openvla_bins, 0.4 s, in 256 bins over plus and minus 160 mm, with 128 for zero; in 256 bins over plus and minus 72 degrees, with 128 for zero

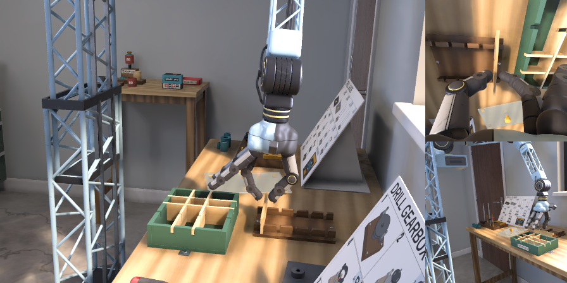R 126 120 1215, -9 96 28, -98 -13 13, 13, tips 0 -19 175, 30 123 159, 0 17 178, -30 123 159. Camera 516, 2 -96 -26

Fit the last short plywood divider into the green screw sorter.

129 141 132 128 128 127 21 128 128 128 128 128 128 128 128 128 128 128 128
